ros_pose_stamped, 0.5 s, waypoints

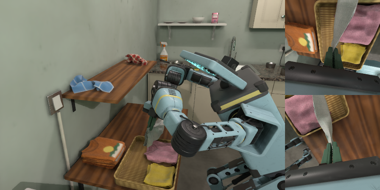R 467 56 982, 23 13 -97, 96 -22 20, 4. L 505 235 981, 24 12 -96, -95 22 -21, 3. Base. Camera 321 1062 1491, 24 -90 -37, -97 -26 -1
right_pose: {position: {x: 0.4672, y: 0.0556, z: 0.9818}, orientation: {x: 0.770, y: 0.624, z: 0.129, w: 0.022}}
right_gripper: {position: 0.0039}
left_pose: {position: {x: 0.5046, y: 0.2348, z: 0.9811}, orientation: {x: -0.623, y: 0.770, z: -0.029, w: 0.130}}
left_gripper: {position: 0.0026}
base: {forward: 0.0000, left: 0.0000, turn_left: 0.000}

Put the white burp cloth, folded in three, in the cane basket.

right_pose: {position: {x: 0.4936, y: 0.1728, z: 0.9582}, orientation: {x: 0.708, y: 0.693, z: 0.132, w: -0.041}}
right_gripper: {position: 0.0054}
left_pose: {position: {x: 0.5004, y: 0.3555, z: 0.9541}, orientation: {x: -0.698, y: 0.709, z: 0.005, w: 0.102}}
left_gripper: {position: 0.0056}
